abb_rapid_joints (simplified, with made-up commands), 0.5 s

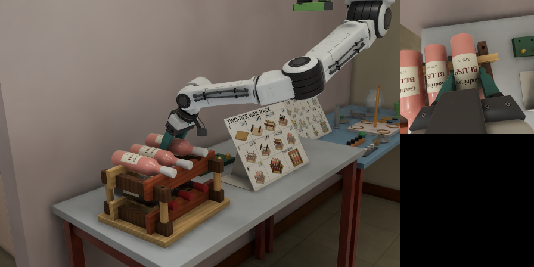R joints -92 68 94 74 -77 -48 13, 799 411 213, 54 5 -84, 9 -100 0, 57. Torso joints 600. Base. Camera -157 1313 619, 65 -71 -27, -74 -67 -3
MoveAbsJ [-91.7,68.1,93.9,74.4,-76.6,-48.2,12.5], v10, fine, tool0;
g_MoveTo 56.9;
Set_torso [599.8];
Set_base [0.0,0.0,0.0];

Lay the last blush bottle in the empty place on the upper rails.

MoveAbsJ [-91.3,66.3,94.2,72.6,-76.0,-47.0,14.0], v40, fine, tool0;
g_MoveTo 46.9;
Set_base [-0.1,-0.1,0.0];
